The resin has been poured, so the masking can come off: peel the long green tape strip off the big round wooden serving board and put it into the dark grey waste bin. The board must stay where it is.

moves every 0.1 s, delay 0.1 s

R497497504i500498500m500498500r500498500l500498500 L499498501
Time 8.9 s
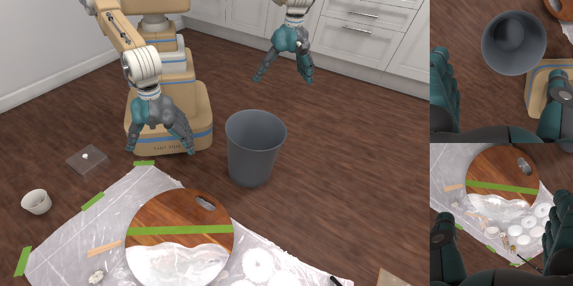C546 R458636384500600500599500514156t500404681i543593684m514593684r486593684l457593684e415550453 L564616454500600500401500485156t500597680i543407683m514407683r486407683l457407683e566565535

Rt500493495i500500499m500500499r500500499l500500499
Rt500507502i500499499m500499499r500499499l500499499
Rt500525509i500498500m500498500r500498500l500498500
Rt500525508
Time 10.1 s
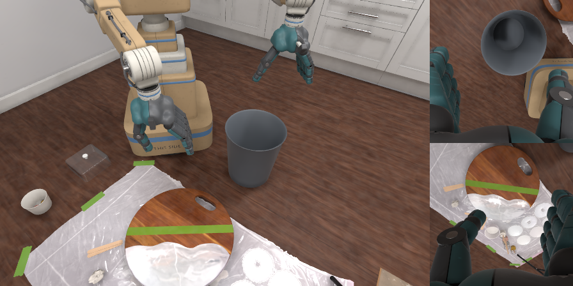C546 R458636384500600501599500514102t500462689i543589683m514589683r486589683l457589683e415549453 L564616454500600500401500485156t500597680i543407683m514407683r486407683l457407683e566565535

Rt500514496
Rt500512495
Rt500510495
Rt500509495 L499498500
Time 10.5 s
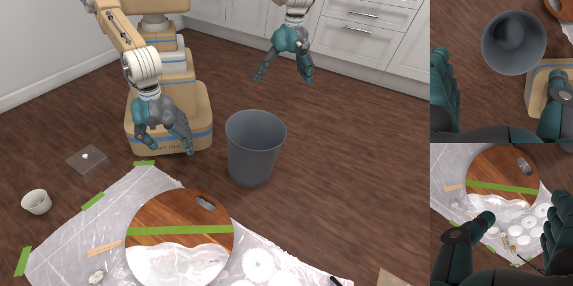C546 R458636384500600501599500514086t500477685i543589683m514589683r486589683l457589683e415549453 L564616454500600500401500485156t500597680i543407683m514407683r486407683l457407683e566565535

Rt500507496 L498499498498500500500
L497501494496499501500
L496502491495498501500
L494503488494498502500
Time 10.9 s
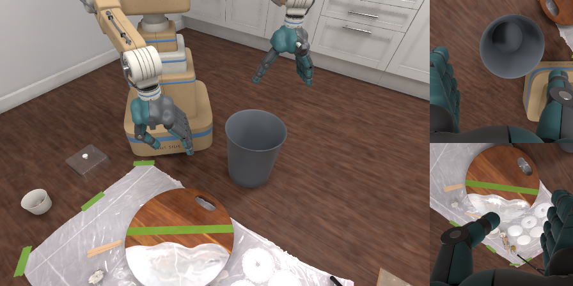C546 R458636384500600501599500514079t500484681i543589683m514589683r486589683l457589683e415549453 L563617451499600497401499484156t500597680i543407683m514407683r486407683l457407683e565566536

L493504485493498502500
L492505481491498502500
L491505477489497503500
L490504476487496504500
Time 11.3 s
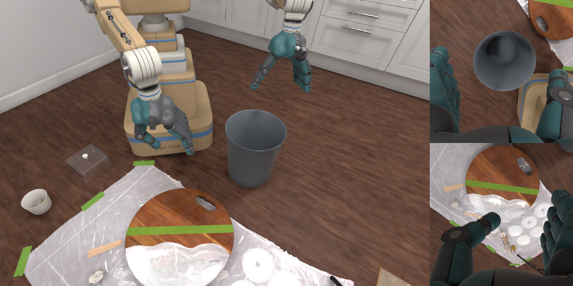C546 R458636384500600501599500514079t500485680i543589683m514589683r486589683l457589683e415549453 L560620443496599485402493481156t500597680i543407683m514407683r486407683l457407683e563568535

L489503473486496504500
L488502471485496504500
L488501469484495505500
L489499468482494505500
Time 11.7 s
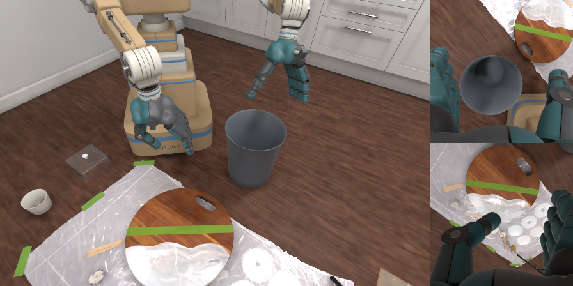C546 R458636384500600500599500514078t500485680i543589683m514589683r486589683l457589683e415549453 L556622430491593465404482478156t500597680i543407683m514407683r486407683l457407683e560572536

L489496467481494506500
L489494467480493506500
L490490467479492506500
L491487468479492507500
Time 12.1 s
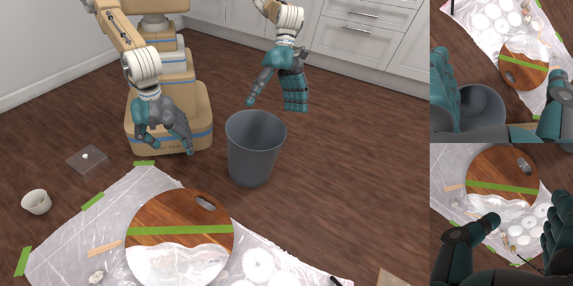C546 R458636384500600501599500514078t500485680i543589683m514589683r486589683l457589683e415549453 L551621415488579439409467476156t500597680i543407683m514407683r486407683l457407683e556578537

L492484470478492507500
L494480472477491507500
L496477476477491508500
L497474480476491508500
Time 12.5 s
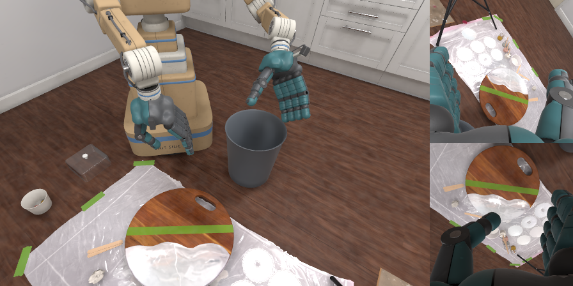C546 R458636384500600501599500514078t500485680i543589683m514589683r486589683l457589683e415549453 L548614401489553416416450479156t500597680i543407683m514407683r486407683l457407683e550583539

L500472484476490508500
L502470489476490508500
L503469494475490508500
L505467500475489507500
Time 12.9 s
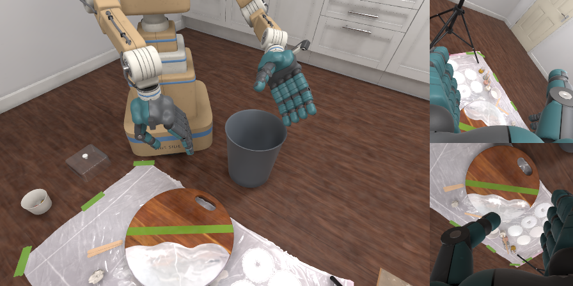C546 R458636384500600501599500514078t500485680i543589683m514589683r486589683l457589683e415549453 L549601394497520402426434489156t500597680i543407683m514407683r486407683l457407683e543589541

L508465506475489505500
L510463509475490500500
L509463509478492492500
L503466506483496484500
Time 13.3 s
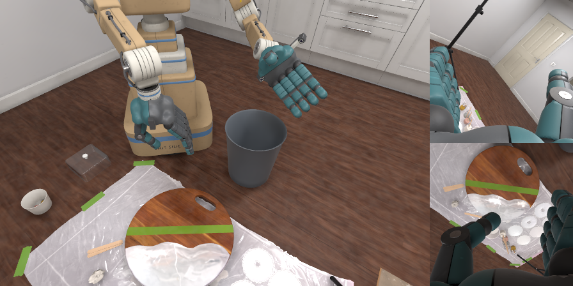C546 R458636384500600501599500514078t500485680i543589683m514589683r486589683l457589683e415549453 L553587396510484402428431504156t500597680i543407683m514407683r486407683l457407683e536594543

L496472502489500480500
L492477500492502479500
L489481499494503479500
L486486499496504480500
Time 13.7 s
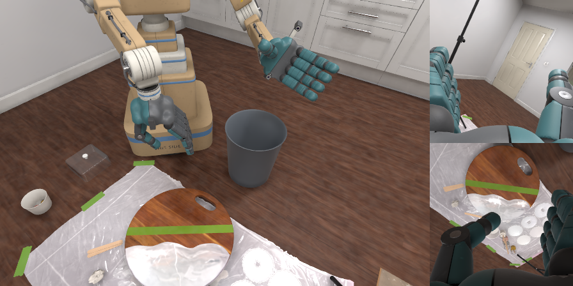C546 R458636384500600500599500514078t500485680i543589683m514589683r486589683l457589683e415549453 L552576396501466406411457514156t500597680i543407683m514407683r486407683l457407683e537593541

L484490500496505481500
L483493500497506481500
L482497500499507481500
L483501500500507482500
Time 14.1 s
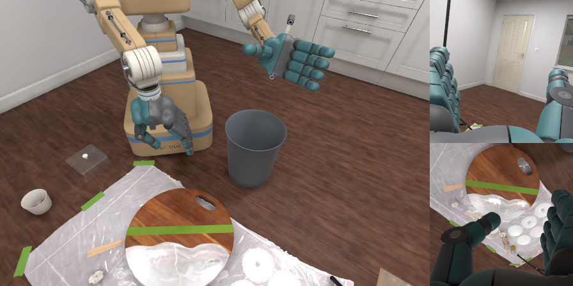C546 R458636384500600500599500514078t500485680i543589683m514589683r486589683l457589683e415549453 L544572396483463408404486523156t500597680i543407683m514407683r486407683l457407683e540591538

L484505500501507483500
L485507501502507484500
L486510501503507485500
L488511501503506486500
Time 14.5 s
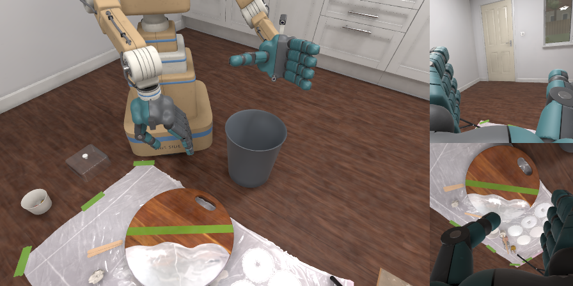C546 R458636384500600500599500514078t500485680i543589683m514589683r486589683l457589683e415549453 L537576395466471411406509533156t500597680i543407683m514407683r486407683l457407683e543589537

L490511501503505487500
L492512502504505489500
L494512502504505490500
L495510502503504491500
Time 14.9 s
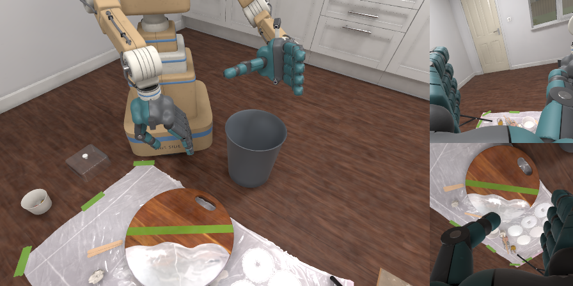C546 R458636384500600500599500514078t500485680i543589683m514589683r486589683l457589683e415549453 L533583396454483413412524541156t500597680i543407683m514407683r486407683l457407683e545587535

L495509502503503492500
L497508502503503493500
L498506502502502495500
L498504502502501496500
